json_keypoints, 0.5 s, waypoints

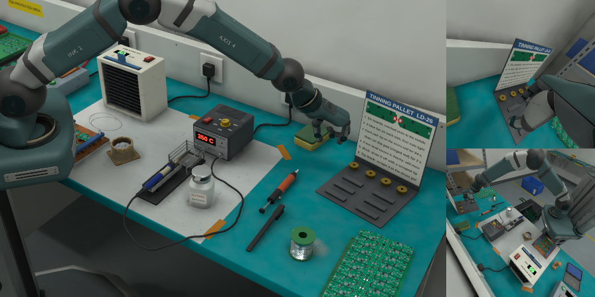R 762 -111 123, 10 20 -98, 89 -46 0, 19, tips 15 23 125, 15 71 125, 6 43 74. Base. Camera 209 -1112 917, 22 77 -60, 96 -27 0
{"arm": {"points": [749.3, -134.1, 240.2, 744.1, -101.6, 123.2, 778.9, -119.6, 123.2], "thumb": [15.0, 23.0, 124.7], "index": [15.5, 70.8, 125.4], "middle": [6.0, 43.4, 74.2]}, "base": [0.0, 0.0, 0.000]}

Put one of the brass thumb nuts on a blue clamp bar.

{"arm": {"points": [831.7, -134.4, 173.5, 824.2, -105.2, 55.7, 859.8, -121.5, 56.0], "thumb": [15.2, 23.0, 124.7], "index": [15.5, 70.9, 125.8], "middle": [6.0, 43.4, 74.3]}, "base": [0.3, 0.0, 0.000]}
